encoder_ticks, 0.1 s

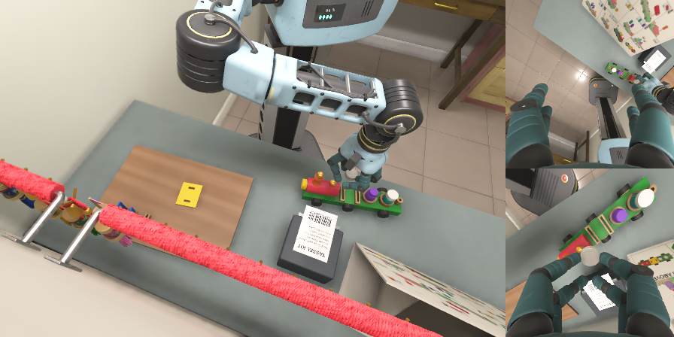R joints 96 29 -102 100 93 -82 42, 455 -76 923, 0 -3 -100, 88 47 -1, 23, tips 18 -19 131, 19 20 131, -19 11 128, -19 -10 128. L joints 140 11 -139 41 -34 108 -73, 539 207 1261, 0 0 -100, 0 -100 0, 112, tips 19 66 131, 19 -66 131, -19 -66 131, -19 66 131. Torso joints 682. Base. Camera 694 -369 1463, -49 14 -86, 23 97 3
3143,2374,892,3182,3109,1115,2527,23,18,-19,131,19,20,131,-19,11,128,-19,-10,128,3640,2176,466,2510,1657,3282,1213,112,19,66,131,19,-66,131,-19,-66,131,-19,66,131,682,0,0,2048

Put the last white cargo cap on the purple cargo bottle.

3092,2205,897,2998,3095,1139,2540,7,18,-13,129,19,12,129,-19,11,128,-19,-10,128,3640,2175,466,2508,1657,3282,1213,112,19,66,131,19,-66,131,-19,-66,131,-19,66,131,682,0,0,2048
